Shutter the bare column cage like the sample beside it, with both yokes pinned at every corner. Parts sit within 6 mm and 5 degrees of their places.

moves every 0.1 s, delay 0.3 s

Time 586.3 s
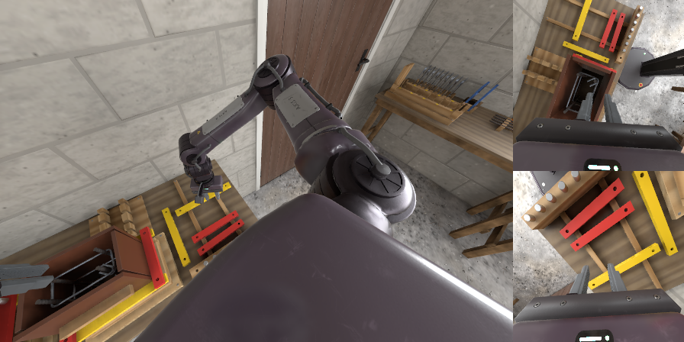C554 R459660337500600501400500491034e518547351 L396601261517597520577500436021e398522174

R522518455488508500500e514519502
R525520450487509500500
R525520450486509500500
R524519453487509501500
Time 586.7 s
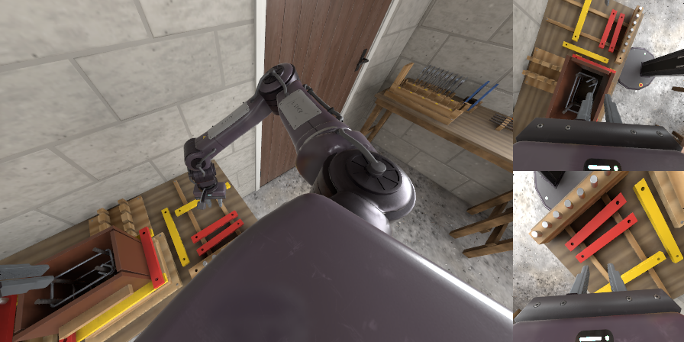C554 R463664328500600492400500497034e521552352 L396601261516597520577500436021e397522174

R521517458489508502500
R515513468491506502500
R510508479494503501500
R506504488497502500500
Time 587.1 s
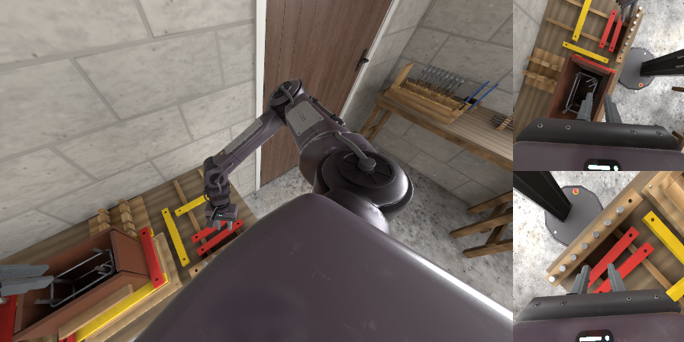C554 R473673307497596473401500511034e529561352 L396601261516597520577500436021e397522174

R503502493498501500500
R502501497
hold
hold
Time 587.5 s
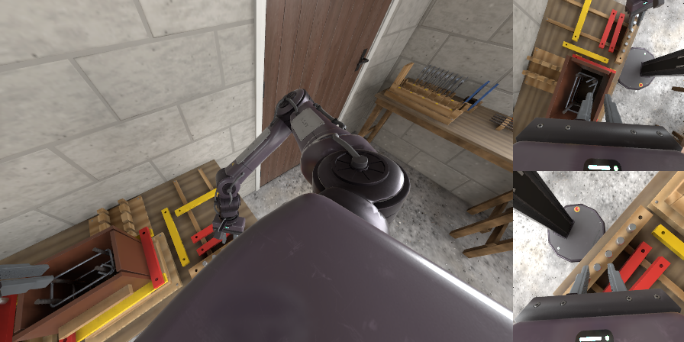C554 R478677296494593464402500518034e533566351 L396601261516597520577500436021e397522174

hold
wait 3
R499500499
hold
hold
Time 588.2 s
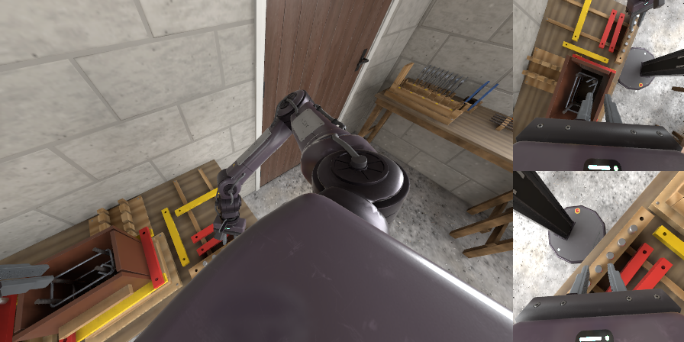C554 R478678296494593463402500518034e533567351 L396601261516597520577500436021e397522174

hold
R502508500e495502499
R502516501500501501500e493506498
R501518500
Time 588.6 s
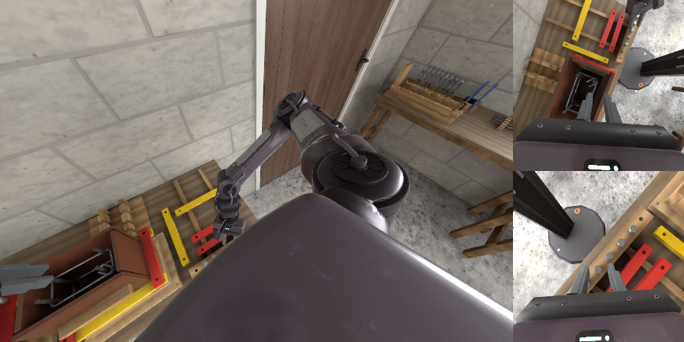C554 R478678295494593463402500518034e533567351 L396601261516597520577500436021e397522174

R501516500
R501512499
R501508499500500500466
R501504500
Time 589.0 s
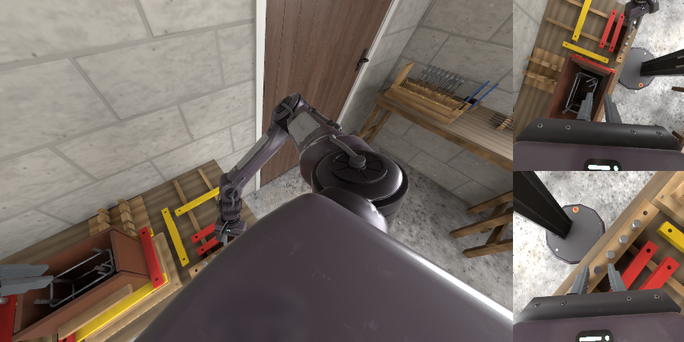C554 R478684296493593463402500518034e531569351 L396601261516597520577500436021e397522174

hold
hold
hold
hold
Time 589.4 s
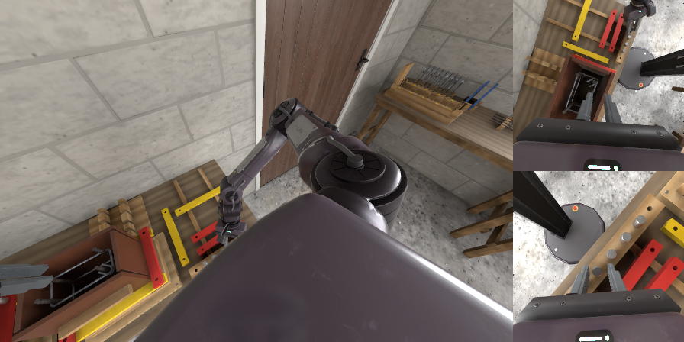C554 R478687296493593463402500518034e530571350 L396601261516597520577500436021e397522174

R500498500
R500489499
R500480499
R500475500
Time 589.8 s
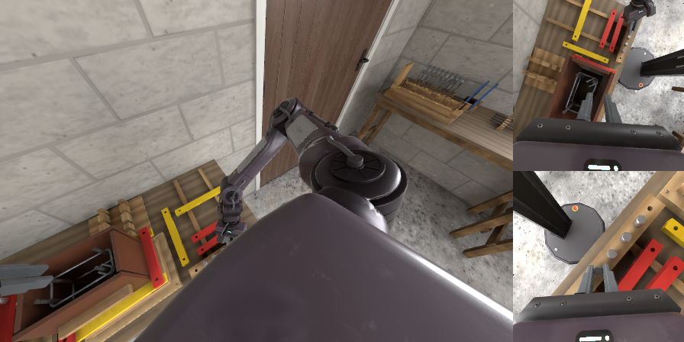C554 R478687296493593463402500518017e530571350 L396601261516597520577500436021e397522174

R500473500
R500471500
R496471500500501500500
R483474500500505500500e494488502
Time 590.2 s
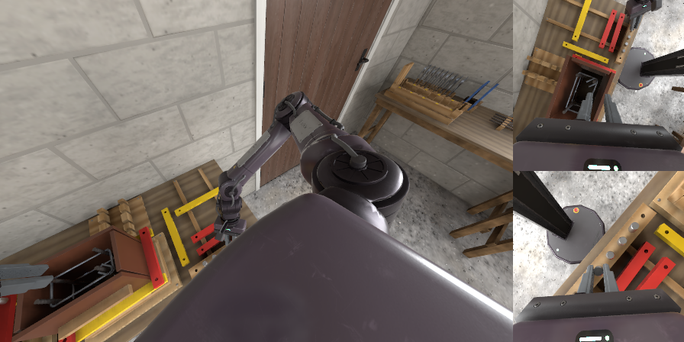C554 R478679296493593463402500518017e532567351 L396601261516597520577500436021e397522174

R467476502500509500500
R454478503500512500500
R446480503500514500500
R443481503500515500500
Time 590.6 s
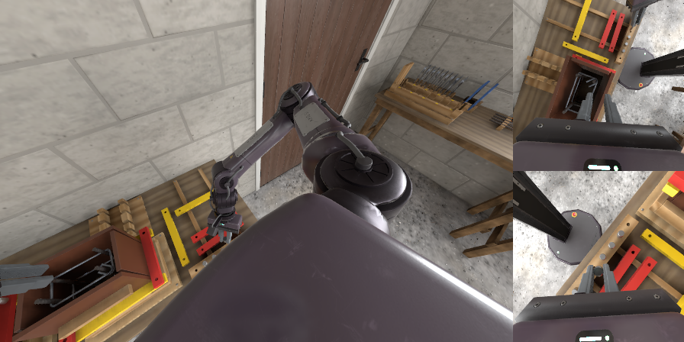C554 R472667296491593464403499524017e534562352 L396601261516597520577500436021e396522174

R444481503500515500500e465497493
R444482503500515500500e464495491
R444483504500515500500
R443486504500515501500
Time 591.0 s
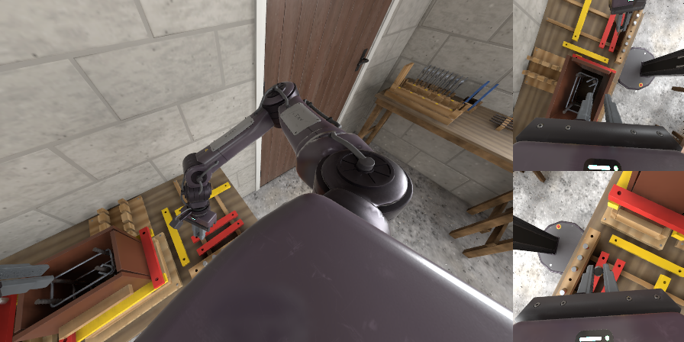C554 R449659298484593466410500544017e522561351 L396601261516597520577500436021e397522174

R443489504501515501500
R445493505501515500500
R449496504500514500500
R456500503500512501500
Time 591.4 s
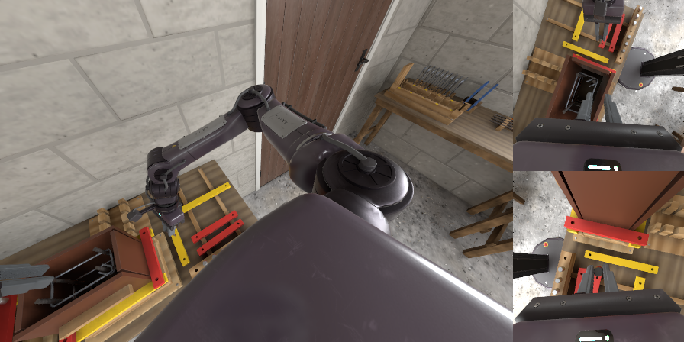C554 R423652300476593471423500563017e507560346 L396601261516597520577500436021e397522174

R463501503501511501500
R473502503501508501500
R483502503500505501500
R490501502500503501500
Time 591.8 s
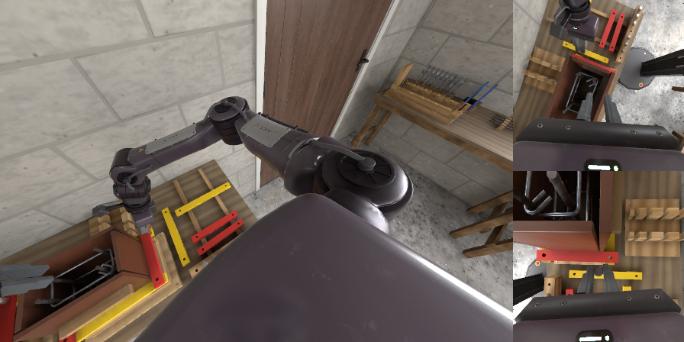C553 R401651301471593476437500578017e492562337 L396601261516597520577500436021e397522174

R495500501500502500500
R499499500500501500500
R501499500
hold
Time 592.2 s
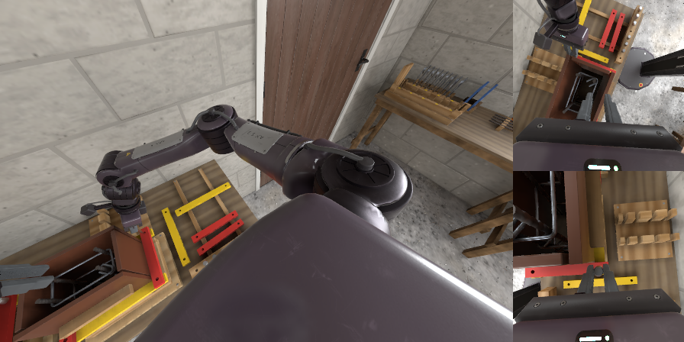C553 R393652302469593479443500582017e485564331 L396601261516597520577500436021e397522174

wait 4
R503498501
Re498497499
hold
hold
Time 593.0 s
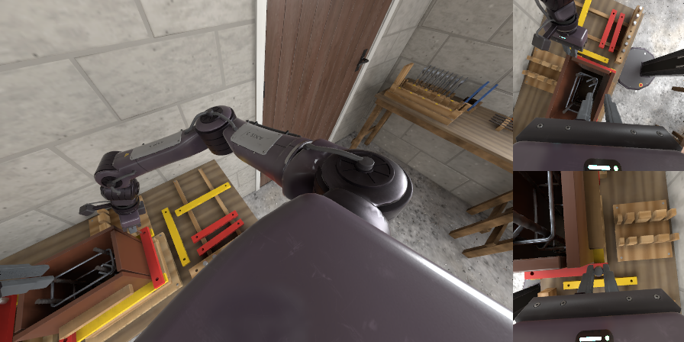C553 R393653302469593479443500582017e485564330 L396601261516597520577500436021e397522174

hold
R503504501
R504509502
R503511502
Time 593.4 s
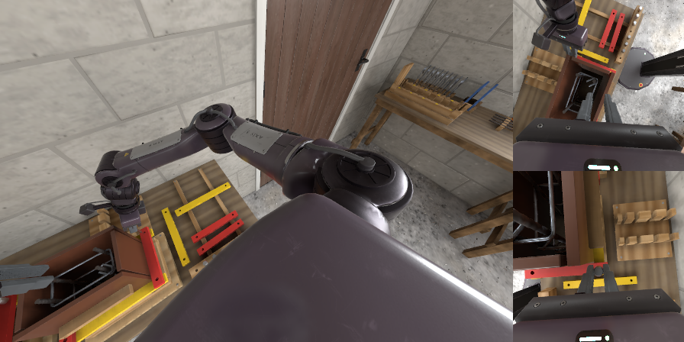C553 R393652303469593479443500582017e485563330 L396601261516597520577500436021e397522174

R502510501
R502509500
R502508500
R502507499
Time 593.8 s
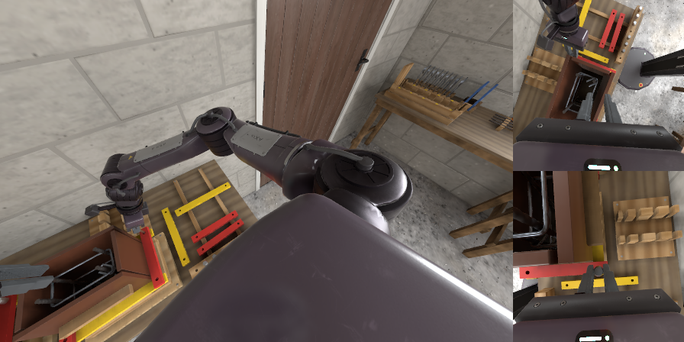C554 R394656303469593479443500582017e485565330 L396601261516597520577500436021e397522174

R502507499
R502508500
R502508500
R502510500
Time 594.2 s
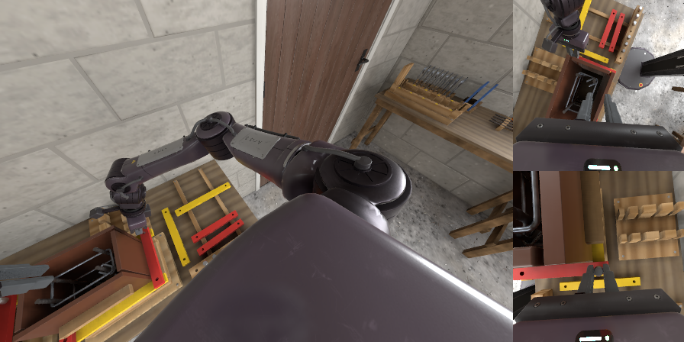C553 R394660303469593479443500582017e484567329 L396601261516597520577500436021e397522174

R502510500
R502508499
R502505499
hold
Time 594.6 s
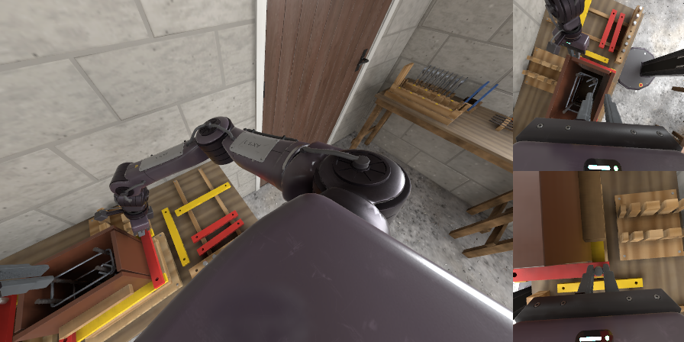C553 R394665303469593479443500582017e484569327 L396601261516597520577500436021e397522174

R501500500
hold
hold
hold
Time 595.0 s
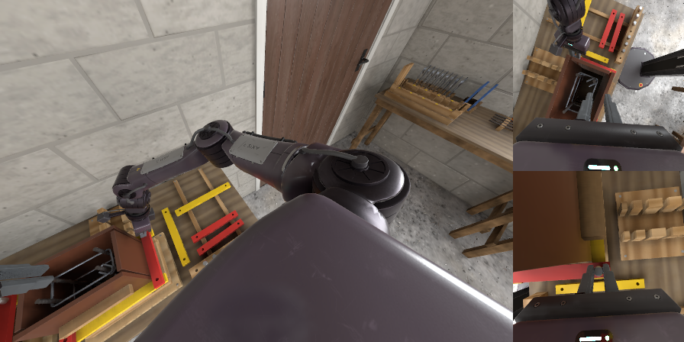C553 R394667303469593479443500582017e484571326 L396601261516597520577500436021e397522174

R502498500500500501511
hold
R502499500500500500500
hold
hold
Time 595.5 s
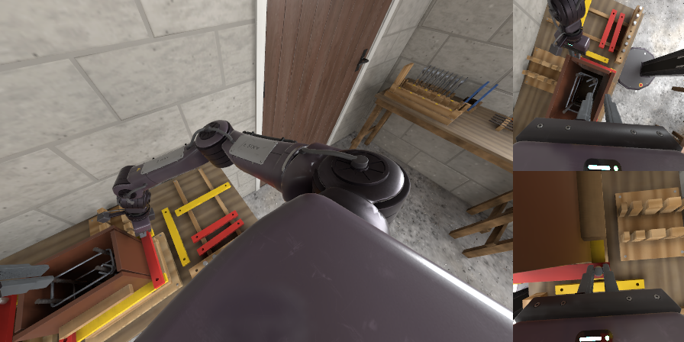C553 R394667303469593479443500582017e484571326 L396601261516597520577500436021e397522174

hold
R505495502 L507502502500502500513
R510488505 L518509507499507500500
R518483511 L531517512499513501500
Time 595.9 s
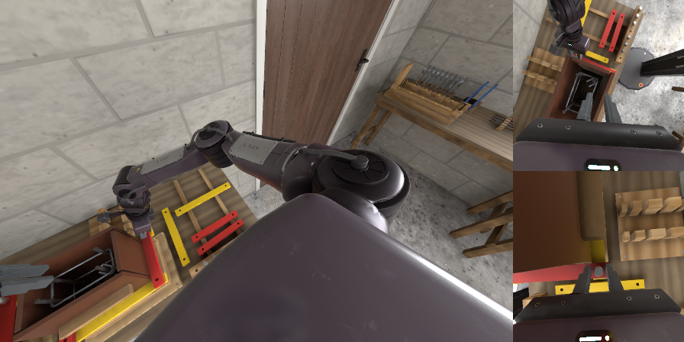C553 R394667303469593479443500582028e483571326 L396601261516597520577500436021e397522174

R526481515500498500500e519486523 L542524517499517502500
R536484520501496499500e525484526 L548528519499520502500
R549491525502494498500 L550530519499522501500
R556497527502493497500 L550532519500522501500e499505549
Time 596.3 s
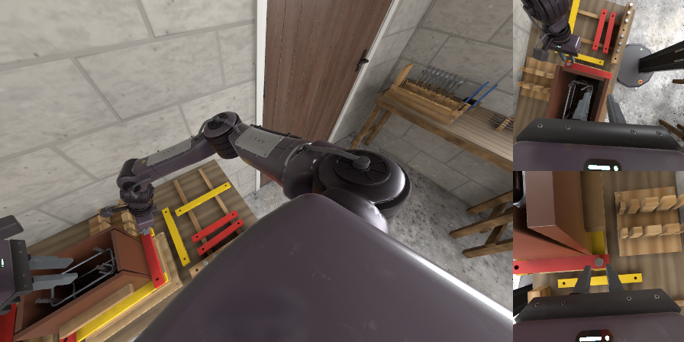C553 R399662306469593479443500582028e488569332 L405607265518597516568500426034e396522179

R558500528502493497500 L549533518500522501500
R558501527502492497500 L547536516500521501500
R558501527502492497500 L544539515500521501500
R556501527502492497500e539490512 L539544511500520500500
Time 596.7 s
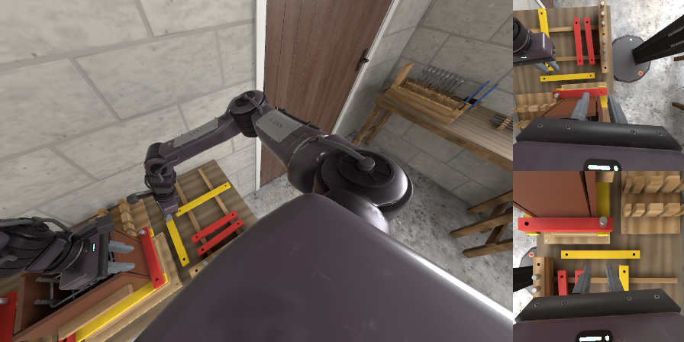C554 R420659317474594479436499577028e503562344 L426621273520598508540500408034e394524197

R552502525502493498500e536489509 L532550508501517497500
R543502520502494498500 L525554504501515495500
R530501513501496498500 L519557499501514494500e510538526
R518500507501497499500 L513555497501512493500e509536520
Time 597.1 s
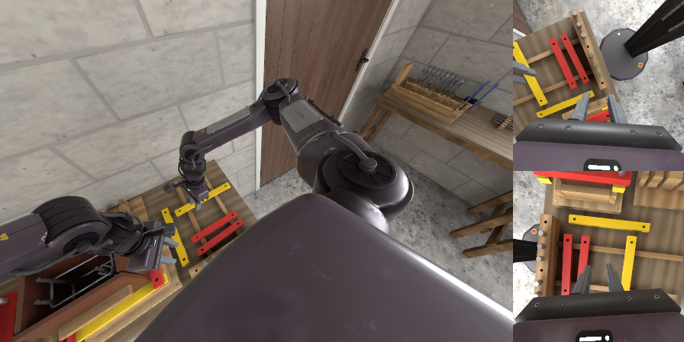C554 R444660329479596479427499569028e522559351 L444640279522598501509499400034e397532220

R510500504 L509552496500509493500e508541512
R505499501 L506542496500507494500e506540505
R502499500500500499500 L505529496500505496500
R501499499 L503517497500502498500
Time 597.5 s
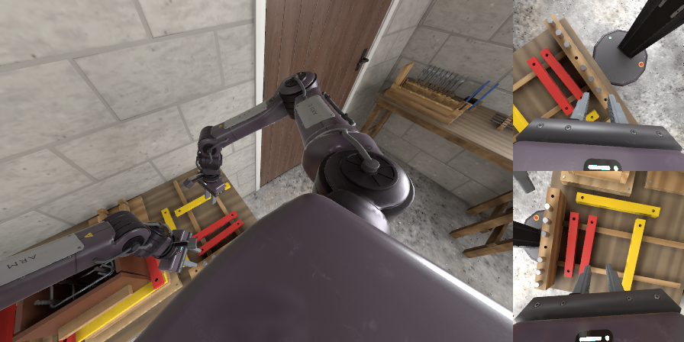C554 R456661335482596480423499564028e533556353 L452665280531595496489499401034e401548232

L501510498500501499500e502512499
L500505498
hold
hold
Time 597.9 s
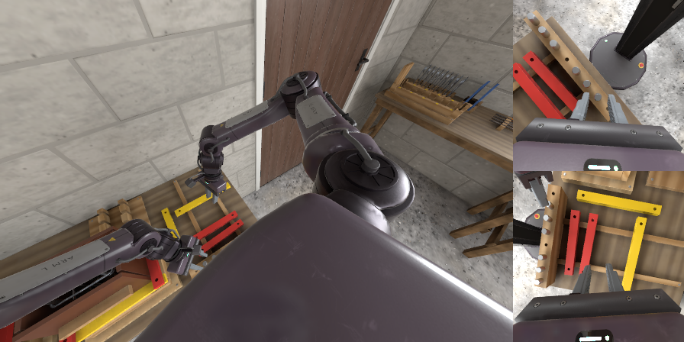C554 R457660335483596480423500564028e534555353 L454677279536593493483499402034e404560234

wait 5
R499499498 L499499499
R498499497
L499500499
hold
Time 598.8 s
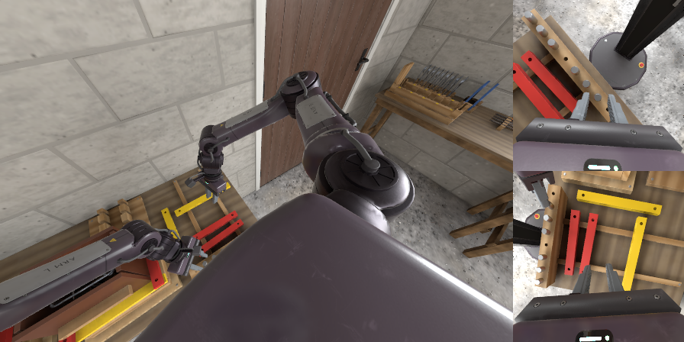C554 R457660335483596480423500564028e534555353 L454678279536593493482499402034e404562233

R501499499
L501500499
L501507499500501499500
L502515499e505516501
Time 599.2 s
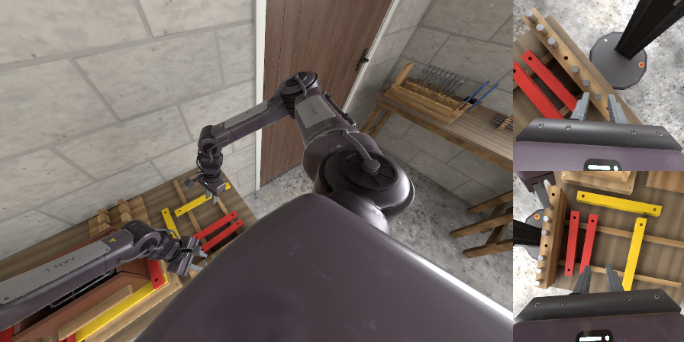C554 R457660335483596480423500564028e533556353 L454678279536593493482499402034e404562233

L502518498501500499500e504521497
L501516498e504518498
L500513498
L500509499500500500466
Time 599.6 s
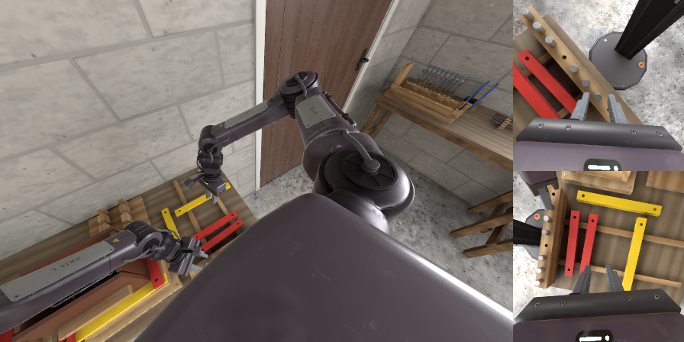C554 R457660335483596480423500564028e533556353 L454681279537593492481499402034e405565234

L500504499
L500501499
hold
hold
